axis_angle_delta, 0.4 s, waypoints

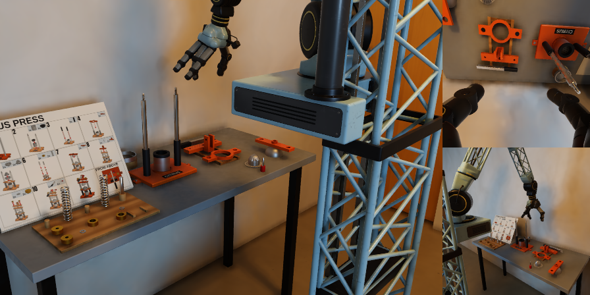R 628 -126 345, 28 2 -96, 0 100 2, 97, tips 0 -62 176, 30 124 158, 0 59 178, -30 125 157. Base. Camera -520 963 629, 66 -67 -34, -71 -71 1

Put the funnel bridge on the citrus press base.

position: -0.5 -2.5 -1.4; rotation: -0.04 0.17 0.99 24.0; gripper: 9.7; thumb: 0.0 0.1 0.0; index: 0.0 0.1 0.0; middle: 0.0 0.0 0.0; ring: 0.0 0.0 0.0
base: 0.0 0.0 0.0
